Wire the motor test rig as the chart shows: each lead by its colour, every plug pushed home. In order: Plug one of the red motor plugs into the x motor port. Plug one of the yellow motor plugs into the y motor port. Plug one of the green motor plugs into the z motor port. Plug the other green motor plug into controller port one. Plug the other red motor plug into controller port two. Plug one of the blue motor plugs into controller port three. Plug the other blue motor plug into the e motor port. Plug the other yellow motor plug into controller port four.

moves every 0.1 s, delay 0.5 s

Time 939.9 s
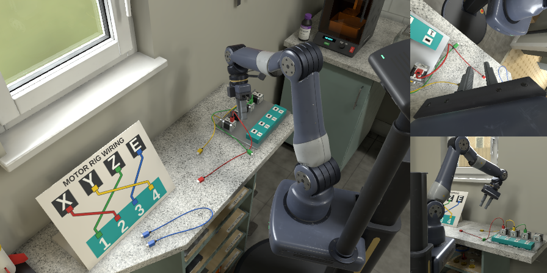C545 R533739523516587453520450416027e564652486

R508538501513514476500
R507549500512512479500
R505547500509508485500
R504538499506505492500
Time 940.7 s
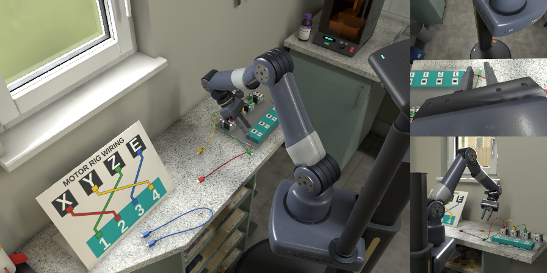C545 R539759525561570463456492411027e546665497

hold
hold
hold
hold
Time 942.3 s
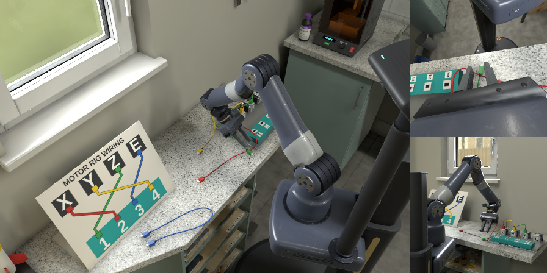C545 R541775525565567463450500413027e540674504

R502503499
hold
hold
hold
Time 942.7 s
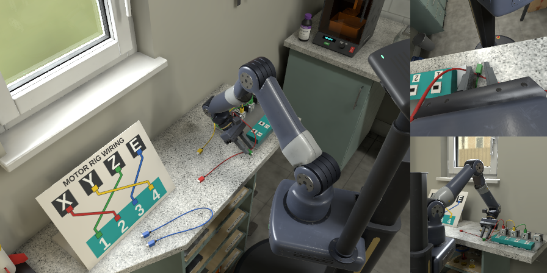C545 R542785524564567462449500414027e538679507

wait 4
R501500500500501500473
R501499500
hold
hold
hold
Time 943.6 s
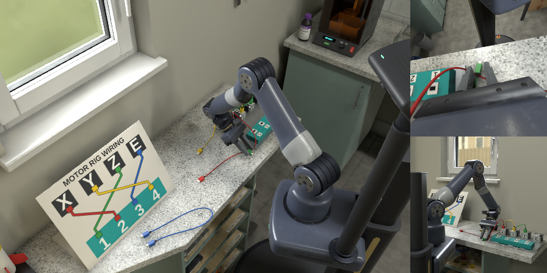C545 R543786524564567462449500414027e538680508

hold
hold
R500494499
R500487499500499501500
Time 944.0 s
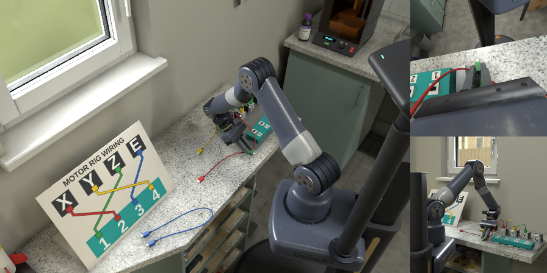C545 R543786524564567461448500415012e538680508

R500472500499498503500
R499458502496498505500
R500448507492495512500
R501445513489491518500
R503447516487488523500
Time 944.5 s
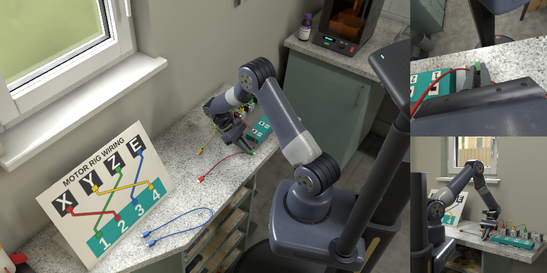C545 R543785524564567461448500415011e538679508

R505452518486487525500
R506462519488486526500
R506471519489486527500
R506480517490486527500
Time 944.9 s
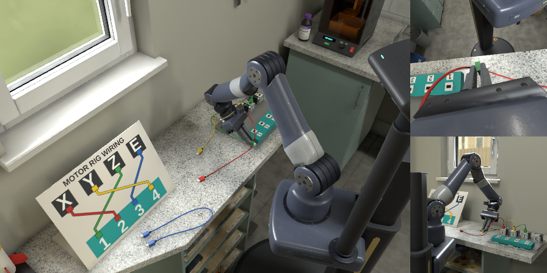C545 R542769526559571460453490412011e546668502

R507486517492486528500
R507492517494486529500
R507496517495486529500
R508500517496486529500
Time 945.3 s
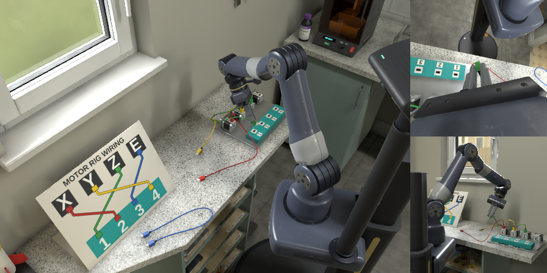C545 R544750532541580456475463410011e559659497

R508504517498486529500
R508510515500486529500
R508517515501486529500
R508530515503487528500
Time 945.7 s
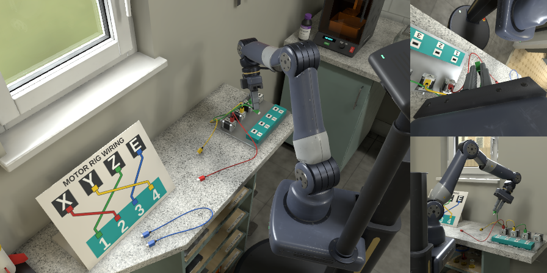C545 R547742541512586450518449416011e567657498

R508541514504487528500
R507546509504490523500
R506543505504493516500
R503529502
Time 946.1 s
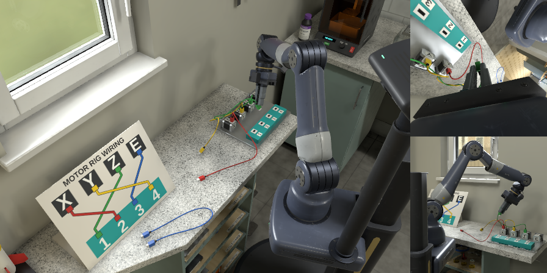C545 R550743547489584447551460424011e575659504

R500516500501499502500
R500506499
R500503499
hold
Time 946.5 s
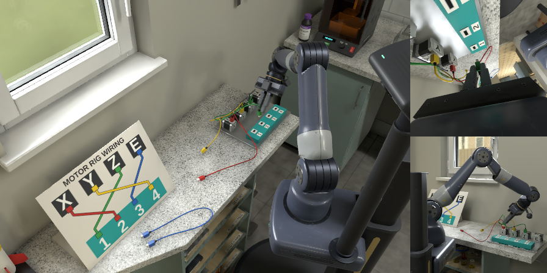C545 R553757554465576446576490436011e581669516

hold
hold
hold
hold
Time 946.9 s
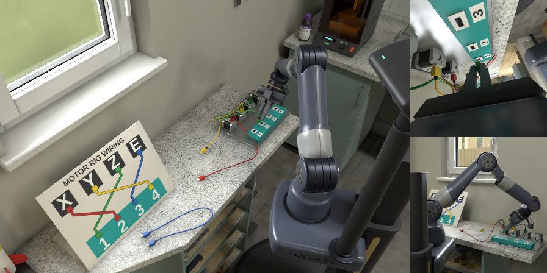C545 R554769555459574446579500439011e582673520

hold
hold
hold
hold
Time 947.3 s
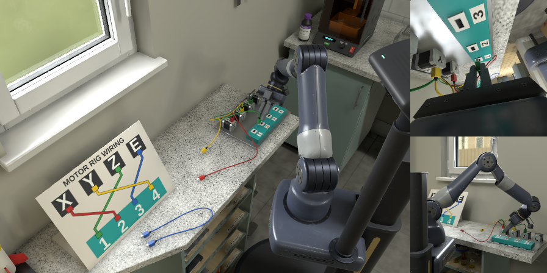C545 R554769555459574446579500439011e582673520

hold
hold
hold
hold
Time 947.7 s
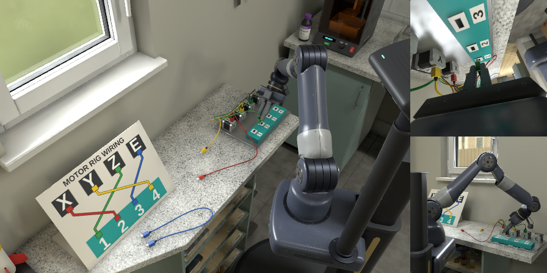C545 R554769555459574446579499439011e582673520

R494501490
R488503482501499499500
R487504482
R490504487
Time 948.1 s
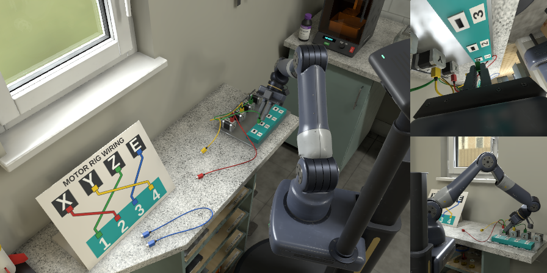C545 R554769555459574446579499439011e582673520

R495505493
R499506497
R500506500
R500507500
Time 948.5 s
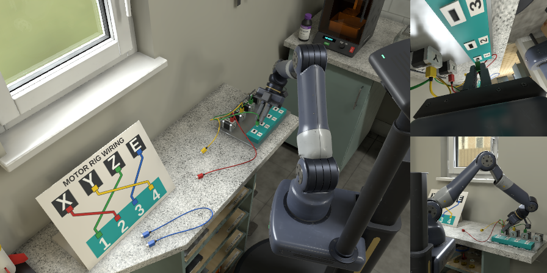C545 R552770551460574447580499439011e580671519

R500508499501500499500
R500510499502500499500
R500512499502500498500
R500512499
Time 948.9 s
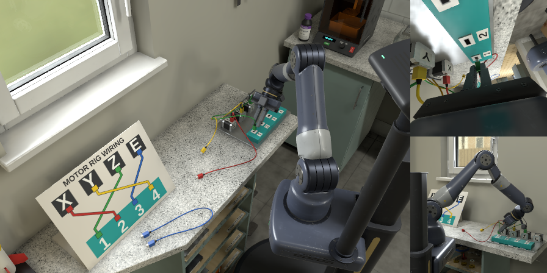C545 R549772548460575447580499440011e579671518

R500511499
R500511498502500498500
hold
hold
